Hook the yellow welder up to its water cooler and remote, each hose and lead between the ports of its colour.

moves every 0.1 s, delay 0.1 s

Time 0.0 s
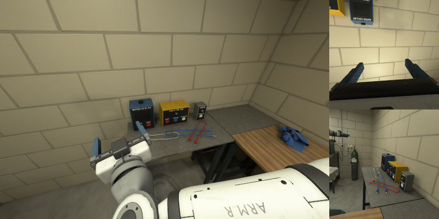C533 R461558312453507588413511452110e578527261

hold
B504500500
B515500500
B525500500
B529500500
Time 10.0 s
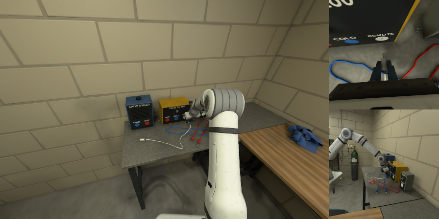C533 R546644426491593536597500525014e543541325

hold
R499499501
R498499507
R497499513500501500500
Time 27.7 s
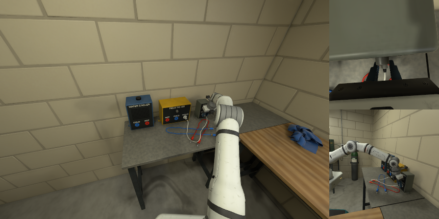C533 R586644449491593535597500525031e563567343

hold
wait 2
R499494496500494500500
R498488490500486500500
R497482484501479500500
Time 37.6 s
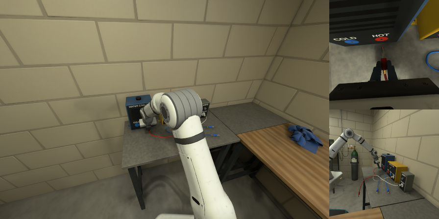C533 R466644405491593537597500525014e507538315

hold
hold
hold
hold
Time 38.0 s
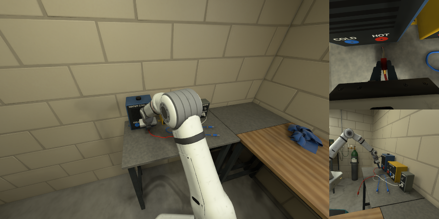C533 R466644405491593537597500525014e507538315

hold
hold
hold
hold
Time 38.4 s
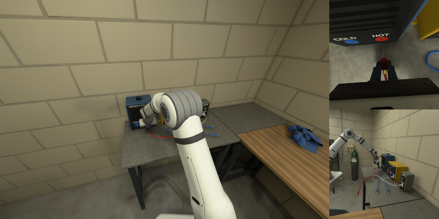C533 R466644405491593537597500525014e507538315

hold
hold
hold
hold
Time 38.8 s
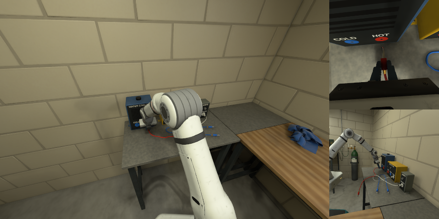C533 R466644405491593537597500525014e507538315

hold
hold
hold
hold
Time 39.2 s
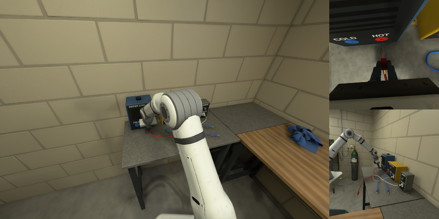C533 R466644405491593537597500525014e507538315

hold
hold
hold
R500499501
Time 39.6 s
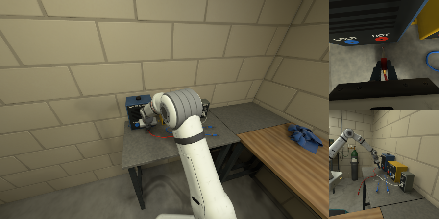C533 R466644405491593537597500525014e507538315

R498499505
R497499509
R497499510
R498499510
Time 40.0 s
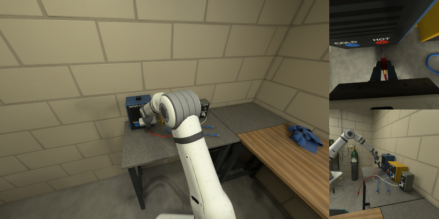C533 R465644408491593537597500525014e507539316

R497500510
R497500512
R496500514501500501500
R496500515502500501500
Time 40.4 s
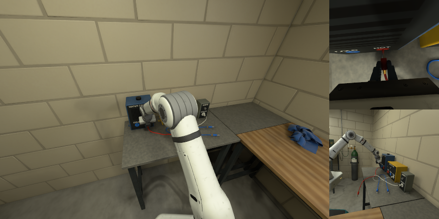C533 R464644413491593537597500525014e506542319

R496499517
R495499520503500501500
R494499521504500501500
R494499525505500501500
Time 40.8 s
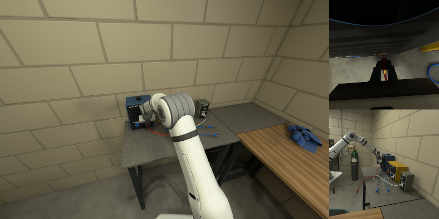C533 R463644417490592537597500525014e505544323

R495499521
hold
hold
hold
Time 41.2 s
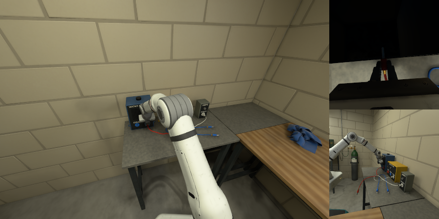C533 R462644419491592537597499525014e504546324

hold
hold
hold
hold
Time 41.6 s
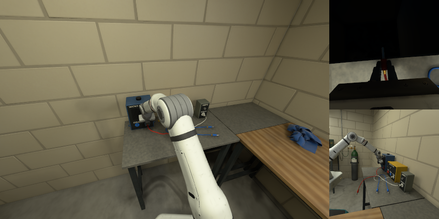C533 R462644419491592537597499525014e504546324

hold
hold
hold
hold
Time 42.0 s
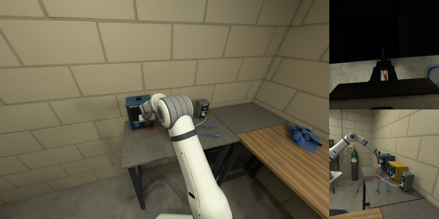C533 R462644419491592537597499525014e504546324

R497499510503500501500
R499500505501500501500
R500500502499500500500
R501500499
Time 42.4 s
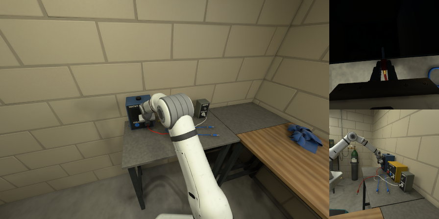C533 R463644418490592537597500525014e505545323

R501500498499500500500
hold
hold
hold
